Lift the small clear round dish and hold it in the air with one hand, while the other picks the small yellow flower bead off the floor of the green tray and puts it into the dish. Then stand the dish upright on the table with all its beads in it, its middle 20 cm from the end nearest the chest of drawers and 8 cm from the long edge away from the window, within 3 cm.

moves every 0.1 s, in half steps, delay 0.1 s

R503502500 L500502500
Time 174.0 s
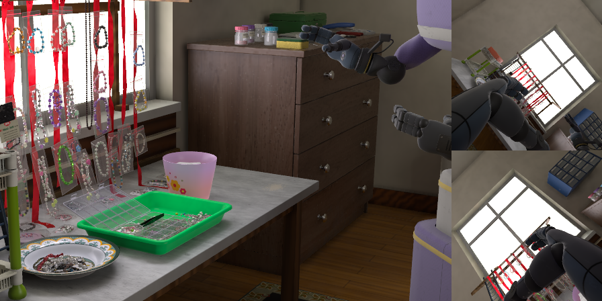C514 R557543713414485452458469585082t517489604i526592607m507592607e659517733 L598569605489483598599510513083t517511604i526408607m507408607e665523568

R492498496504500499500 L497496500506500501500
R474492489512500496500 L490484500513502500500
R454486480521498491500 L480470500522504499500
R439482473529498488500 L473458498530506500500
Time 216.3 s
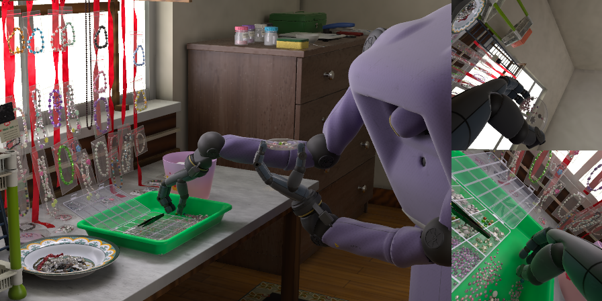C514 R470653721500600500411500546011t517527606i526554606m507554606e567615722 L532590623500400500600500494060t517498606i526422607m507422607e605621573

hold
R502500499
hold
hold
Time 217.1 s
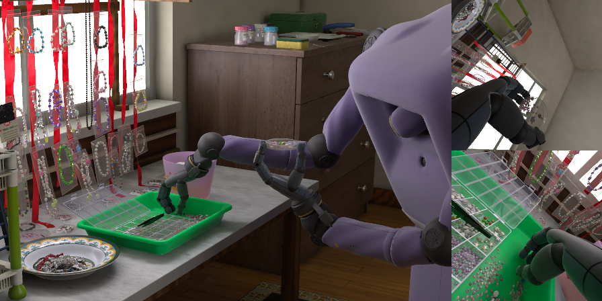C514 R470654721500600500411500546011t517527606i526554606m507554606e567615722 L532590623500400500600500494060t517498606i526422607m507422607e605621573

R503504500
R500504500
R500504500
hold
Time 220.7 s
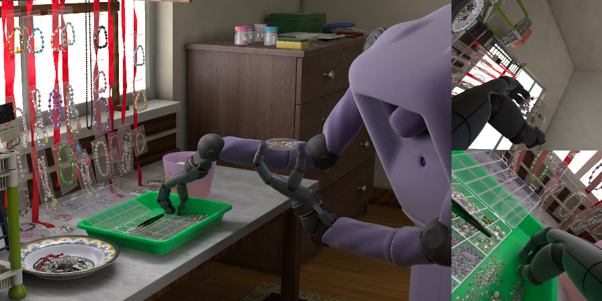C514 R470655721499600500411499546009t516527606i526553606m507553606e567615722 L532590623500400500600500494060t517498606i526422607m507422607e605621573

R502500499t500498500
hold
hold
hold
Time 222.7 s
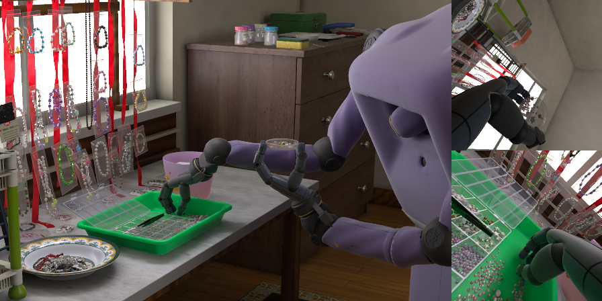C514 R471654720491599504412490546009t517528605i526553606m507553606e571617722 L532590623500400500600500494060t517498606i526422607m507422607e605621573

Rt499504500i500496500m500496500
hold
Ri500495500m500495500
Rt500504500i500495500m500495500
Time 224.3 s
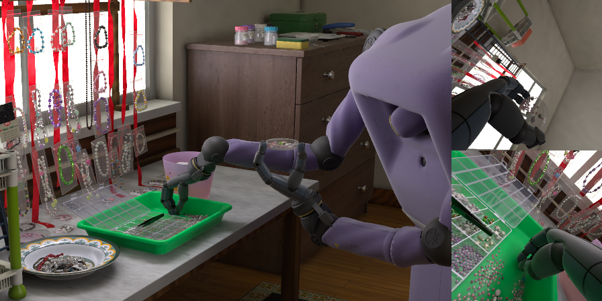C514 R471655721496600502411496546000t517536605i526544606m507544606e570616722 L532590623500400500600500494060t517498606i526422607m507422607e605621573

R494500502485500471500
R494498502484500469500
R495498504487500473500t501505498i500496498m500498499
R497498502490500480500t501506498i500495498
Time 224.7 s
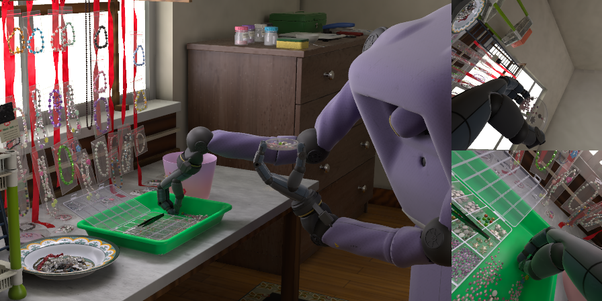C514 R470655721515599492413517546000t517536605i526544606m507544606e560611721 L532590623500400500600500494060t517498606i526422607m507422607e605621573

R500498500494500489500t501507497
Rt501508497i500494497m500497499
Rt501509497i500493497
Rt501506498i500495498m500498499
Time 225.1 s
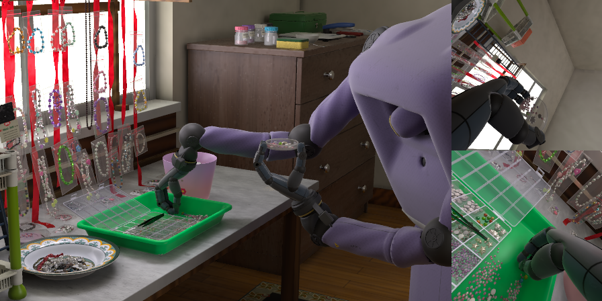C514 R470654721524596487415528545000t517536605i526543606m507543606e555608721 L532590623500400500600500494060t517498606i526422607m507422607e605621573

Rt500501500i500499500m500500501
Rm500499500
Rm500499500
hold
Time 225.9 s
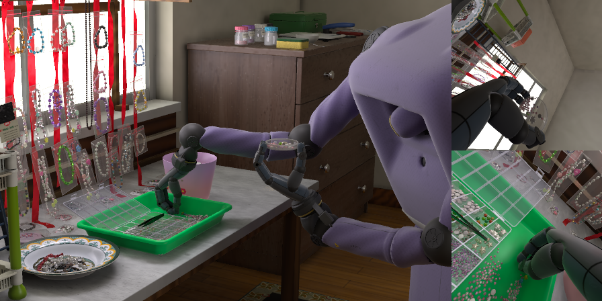C514 R470654721524596487415527545000t517535605i526544606m507544606e556608721 L532590623500400500600500494060t517498606i526422607m507422607e605621572

R500494500t500503499
R502488499
R504476499504500509500
R507468500509500518500
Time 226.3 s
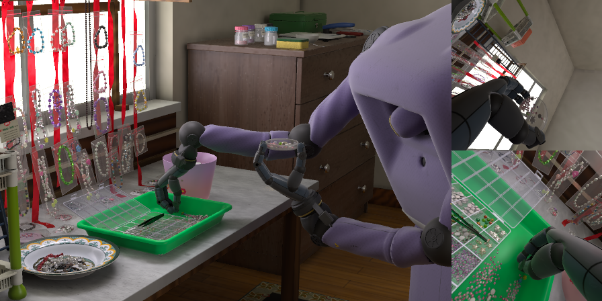C514 R470653721523596487415527545000t517535605i526544606m507544606e555608721 L532590623500400500600500494060t517498606i526422607m507422607e605621573

R508464501513500523500
R510464500514500525500
R510468500513500523500
R509474498509500518500
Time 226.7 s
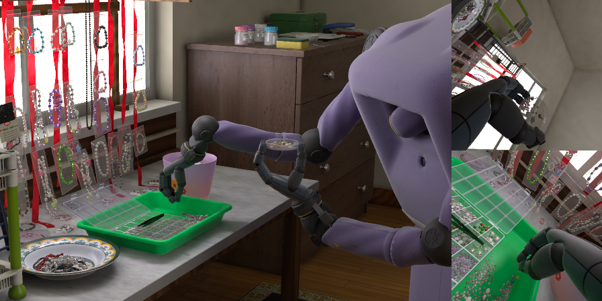C514 R471645722507600497412507546000t517535605i526544606m507544606e563612724 L532590623500400500600500494060t517498606i526422607m507422607e605621573

R506486501506500511500
hold
R502500499
hold
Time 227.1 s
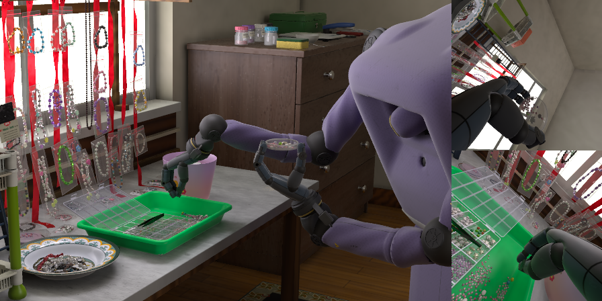C514 R471642722500600500411500546000t517535605i526544606m507544606e566614725 L532590623500400500600500494060t517498606i526422607m507422607e605621573

R502500499
hold
hold
hold
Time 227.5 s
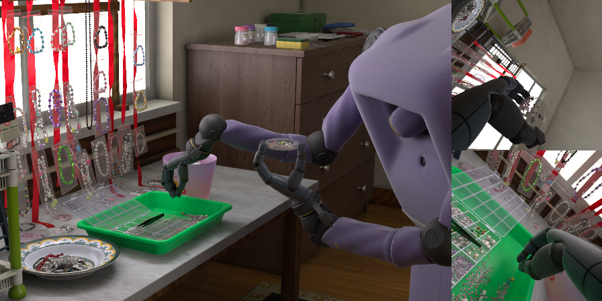C514 R471642722500600500411500546000t517535605i526544606m507544606e566614725 L532590623500400500600500494060t517498606i526422607m507422607e605621573

hold
hold
hold
hold
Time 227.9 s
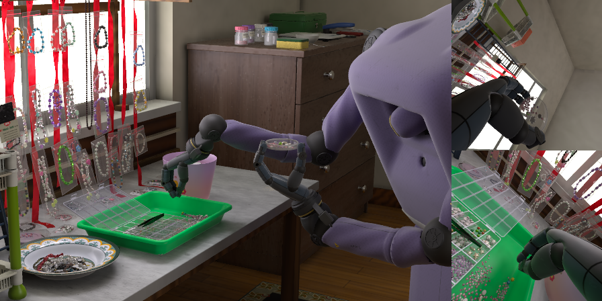C514 R471642722500600500411500546000t517535605i526544606m507544606e566614725 L532590623500400500600500494060t517498606i526422607m507422607e605621573

hold
hold
hold
hold
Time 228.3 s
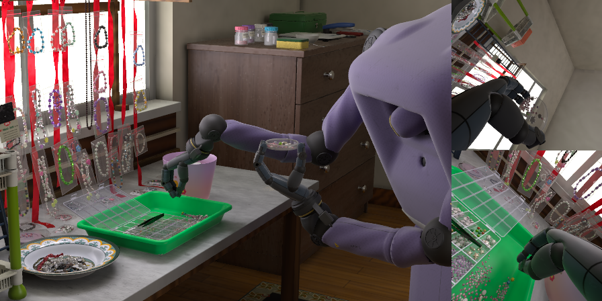C514 R471642722500600500411500546000t517535605i526544606m507544606e566614725 L532590623500400500600500494060t517498606i526422607m507422607e605621573

hold
hold
hold
hold
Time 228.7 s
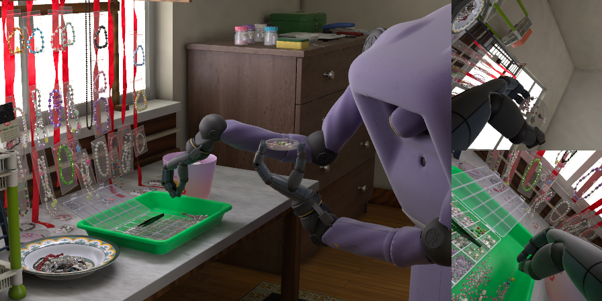C514 R471642722500600500411500546000t517535605i526544606m507544606e566614725 L532590623500400500600500494060t517498606i526422607m507422607e605621573

hold
hold
hold
hold
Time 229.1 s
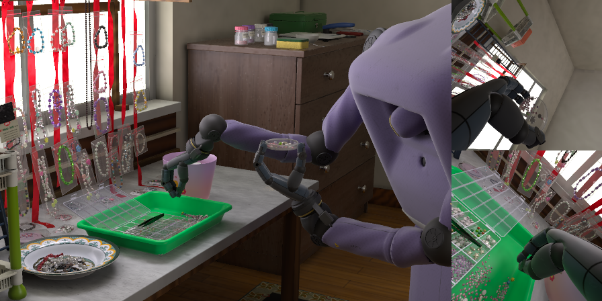C514 R471642722500600500411500546000t517535605i526544606m507544606e566614725 L532590623500400500600500494060t517498606i526422607m507422607e605621573

hold
hold
hold
hold
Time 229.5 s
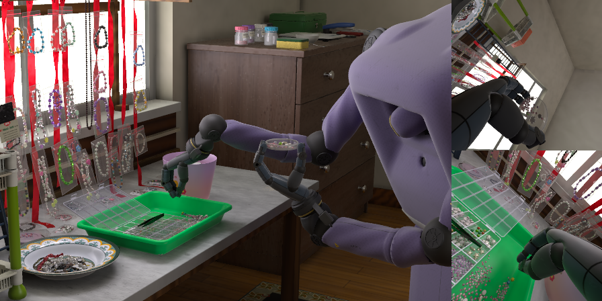C514 R471642722500600500411500546000t517535605i526544606m507544606e566614725 L532590623500400500600500494060t517498606i526422607m507422607e605621573

hold
hold
hold
hold
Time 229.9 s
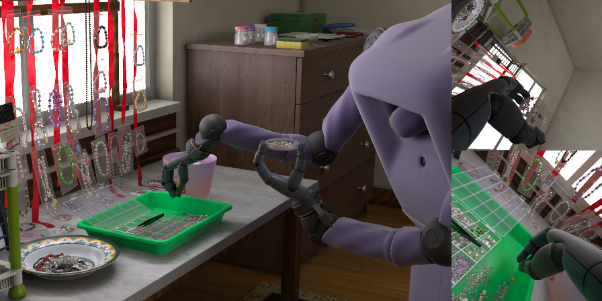C514 R471642722500600500411500546000t517535605i526544606m507544606e566614725 L532590623500400500600500494060t517498606i526422607m507422607e605621573

R506500498t500502499
R511502494499500498500t500493501i500507501m500508501
R516504491t500477502i500524502m500520502
R517504489499498498500t500466501i500534501m500535501
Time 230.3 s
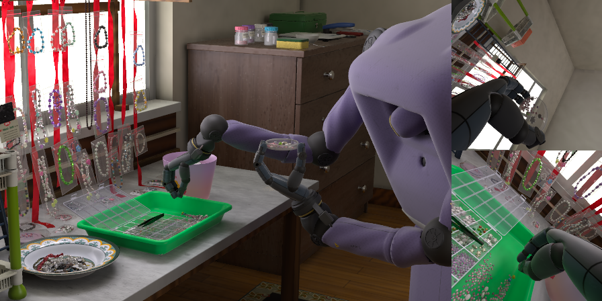C514 R473643721501600499411501546000t517533605i526547607m507547607e567614725 L532590623500400500600500494060t517498606i526422607m507422607e605621573

R520504490t500470499i500527499m500529499
R520504490499500498500i500519498m500519498
R520506490i500508498m500508498
R520506490499500498500
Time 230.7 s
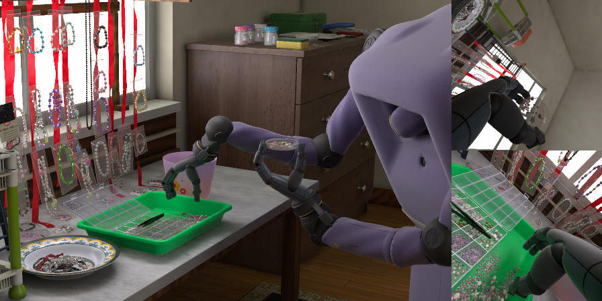C514 R477644719502600499411502546062t517501606i526579607m507579607e570615725 L532590623500400500600500494060t517498606i526422607m507422607e605621573

R521506491498500497500t500499500
R520506490
R518508491500500497500
R517514492500500497500
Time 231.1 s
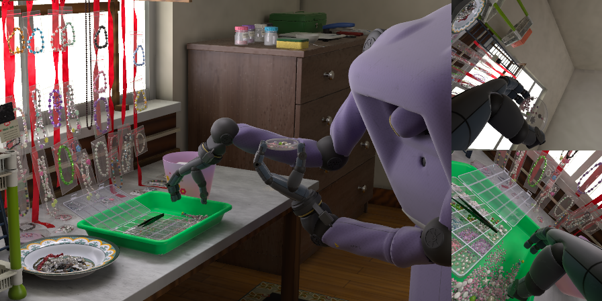C514 R481645717503600497411504546066t517499605i526581606m507581606e573617724 L532590623500400500600500494060t517498606i526422607m507422607e605621573

R512518496
R506520498
R504520499
R503518500
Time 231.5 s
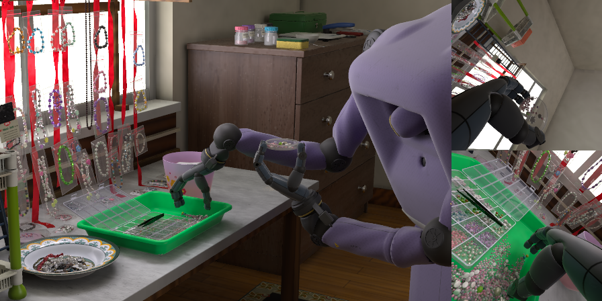C514 R483649716504600497411505546066t517499605i526581606m507581606e575618724 L532590623500400500600500494060t517498606i526422607m507422607e605621573

R502514503
R501510502
hold
R502502499
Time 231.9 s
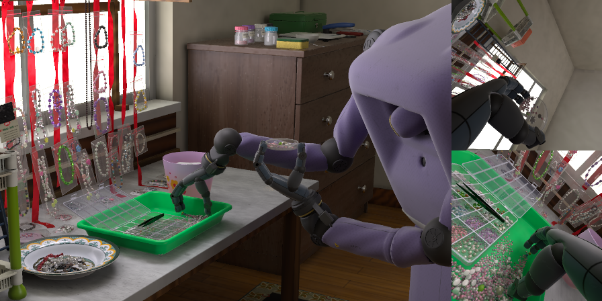C514 R483652717505600497411505546066t517499605i526581606m507581606e576618724 L532590623500400500600500494060t517498606i526422607m507422607e605621573

hold
hold
hold
hold
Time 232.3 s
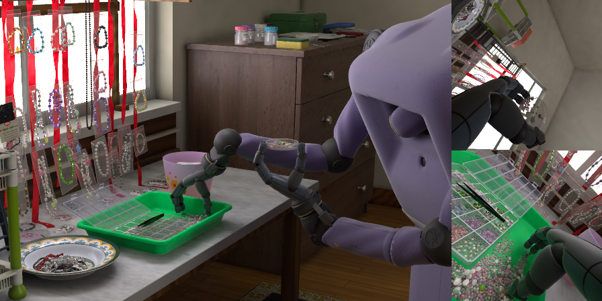C514 R483652716504600498411505546066t517499605i526581606m507581606e576618724 L532590623500400500600500494060t517498606i526422607m507422607e605621573

hold
hold
hold
hold
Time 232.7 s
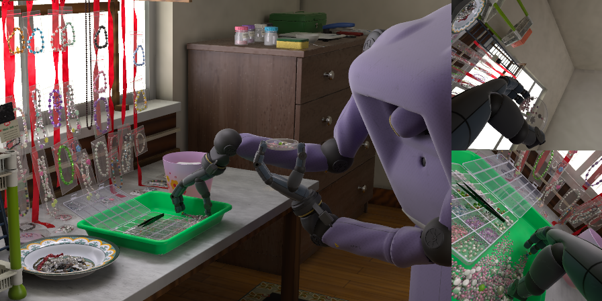C514 R483652716504600498411505546066t517499605i526581606m507581606e576618724 L532590623500400500600500494060t517498606i526422607m507422607e605621573

hold
hold
hold
hold
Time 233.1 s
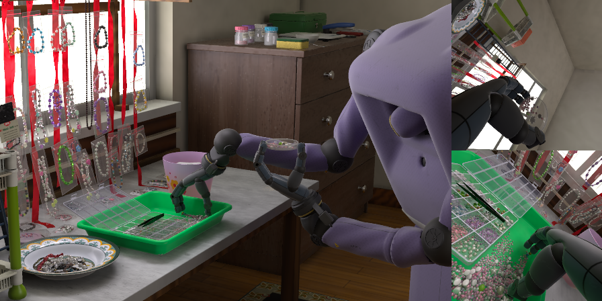C514 R483652716504600498411505546066t517499605i526581606m507581606e576618724 L532590623500400500600500494060t517498606i526422607m507422607e605621573

hold
hold
hold
hold
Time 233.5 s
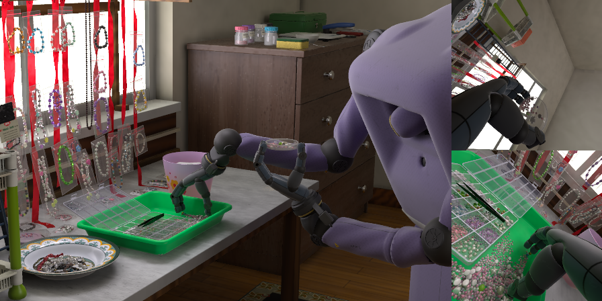C514 R483652716504600498411505546066t517499605i526581606m507581606e576618724 L532590623500400500600500494060t517498606i526422607m507422607e605621573

hold
hold
hold
hold
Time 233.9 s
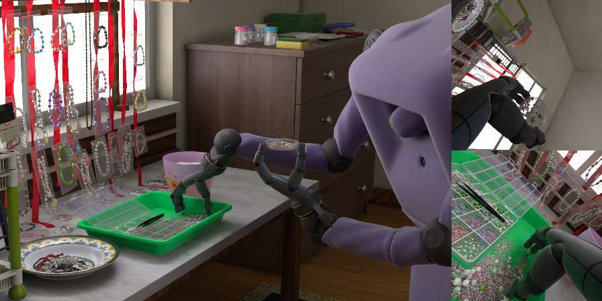C514 R483652717504600498411505546066t517499605i526581606m507581606e576618724 L532590623500400500600500494060t517498606i526422607m507422607e605621573

hold
hold
hold
hold
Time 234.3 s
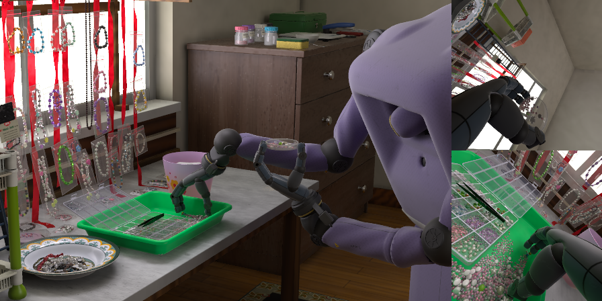C514 R483652717504600498411505546066t517499605i526581606m507581606e576618724 L532590623500400500600500494060t517498606i526422607m507422607e605621573

hold
hold
R502502499
R502504499
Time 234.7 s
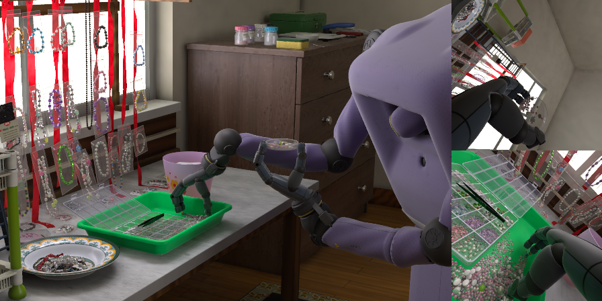C514 R483652717504600498411505546066t517499605i526581606m507581606e576618724 L532590623500400500600500494060t517498606i526422607m507422607e605621573

R503506500
R503506500
hold
hold
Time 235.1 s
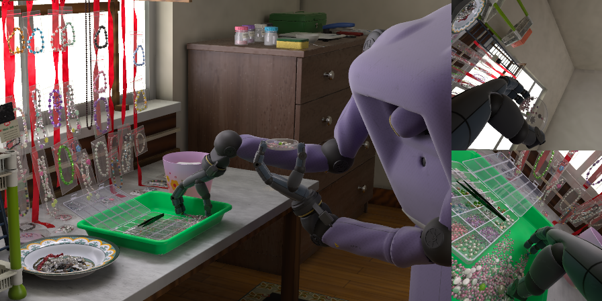C514 R483653717504600498411505546066t517499605i526581606m507581606e576618724 L532590623500400500600500494060t517498606i526422607m507422607e605621573

R500500497
R498500497
R496500498
R495500496
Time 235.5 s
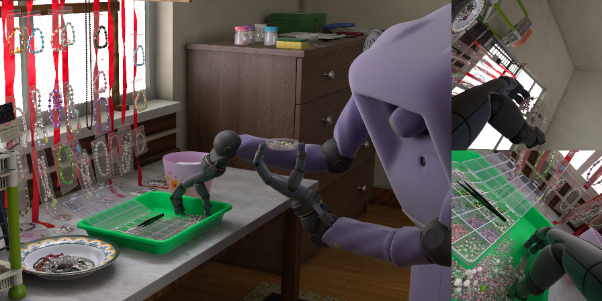C514 R482653716504600498411505546066t517499605i526581606m507581606e576618723 L532590623500400500600500494060t517498606i526422607m507422607e605621573

R495500496
R493500498
R493500498
R494500495
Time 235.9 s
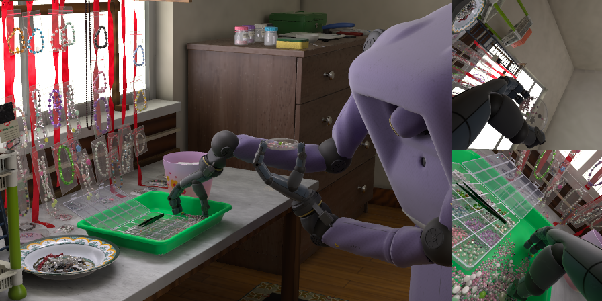C514 R481653716505600498411505546066t517499605i526581606m507581606e574618723 L532590623500400500600500494060t517498606i526422607m507422607e605621573

R494500495
R493500498
R493500498
R495500496
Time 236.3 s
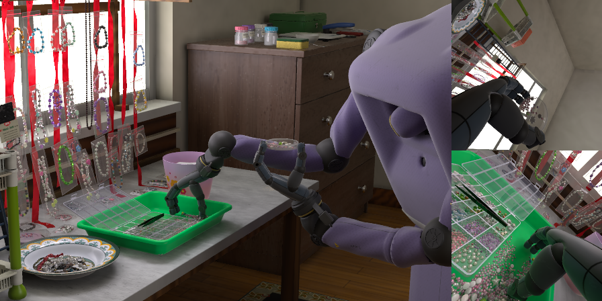C514 R479653715505600498411505546066t517499605i526581606m507581606e573618722 L532590623500400500600500494060t517498606i526422607m507422607e605621573

R495500496
R495500496
R496500498
R497500500
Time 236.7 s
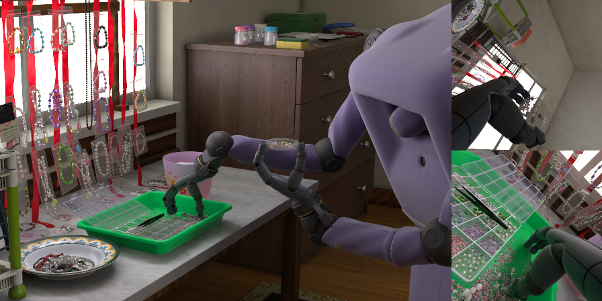C514 R478653715504600498411505546066t517499605i526581606m507581606e571617721 L532590623500400500600500494060t517498606i526422607m507422607e605621573

hold
hold
hold
hold
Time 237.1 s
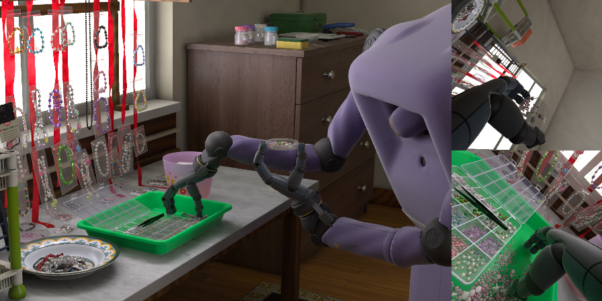C514 R477653715504600498411505546066t517499605i526581606m507581606e571617721 L532590623500400500600500494060t517498606i526422607m507422607e605621573

hold
hold
hold
hold
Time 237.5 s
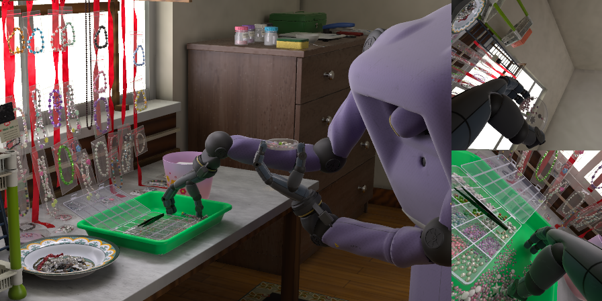C514 R477653715504600498411505546066t517499605i526581606m507581606e571617721 L532590623500400500600500494060t517498606i526422607m507422607e605621573

hold
hold
hold
hold
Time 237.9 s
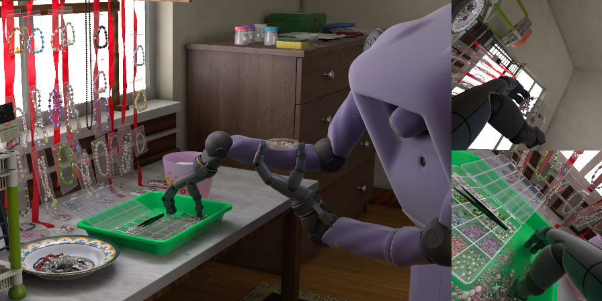C514 R477653715504600498411505546066t517499605i526581606m507581606e571617721 L532590623500400500600500494060t517498606i526422607m507422607e605621573

hold
hold
hold
hold
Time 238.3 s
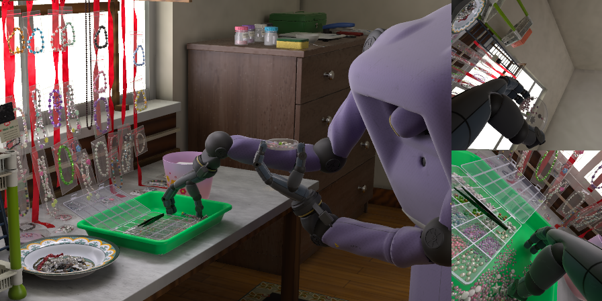C514 R477653715504600498411505546066t517499605i526581606m507581606e571617721 L532590623500400500600500494060t517498606i526422607m507422607e605621573

hold
hold
hold
hold
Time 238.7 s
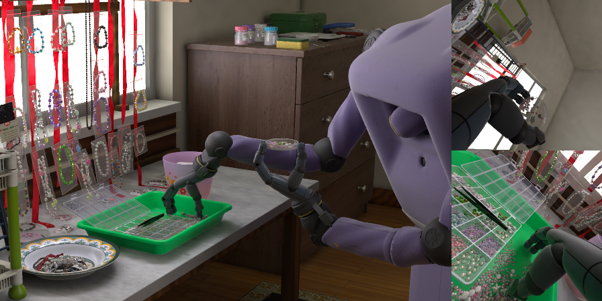C514 R477653715504600498411505546066t517499605i526581606m507581606e571617721 L532590623500400500600500494060t517498606i526422607m507422607e605621573

hold
hold
hold
hold
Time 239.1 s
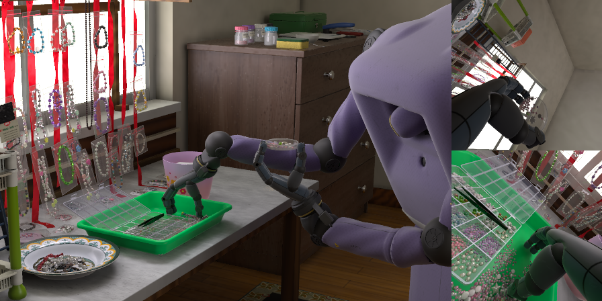C514 R477653715504600498411505546066t517499605i526581606m507581606e571617721 L532590623500400500600500494060t517498606i526422607m507422607e605621573

hold
hold
hold
hold
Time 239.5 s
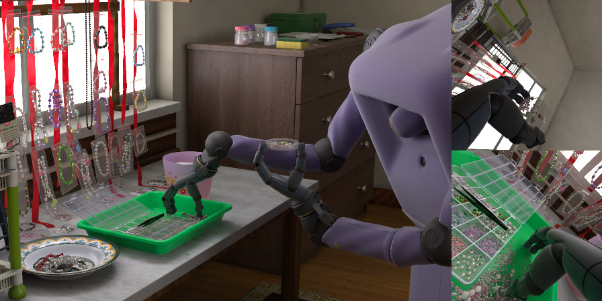C514 R477653715504600498411505546066t517499605i526581606m507581606e571617721 L532590623500400500600500494060t517498606i526422607m507422607e605621573

hold
hold
hold
hold
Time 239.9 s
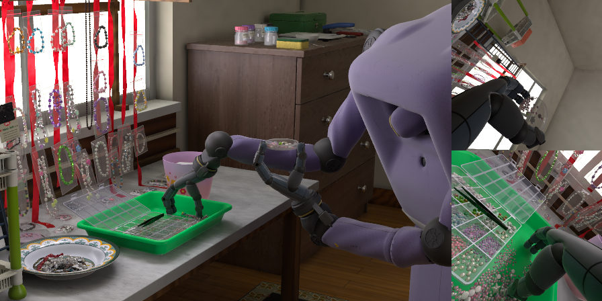C514 R477653715504600498411505546066t517499605i526581606m507581606e571617721 L532590623500400500600500494060t517498606i526422607m507422607e605621573

hold
hold
hold
hold
